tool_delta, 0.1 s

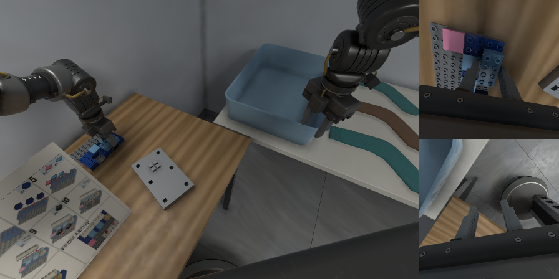R 275 404 360, 0 100 0, 42 0 -91, 42. L -378 599 462, 0 100 0, 87 0 -49, 37. Base. Head -12 52. Camera 646, 0 79 62, 100 0 0

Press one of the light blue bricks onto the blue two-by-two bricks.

R500500500 L500500499500500500506 B500500500
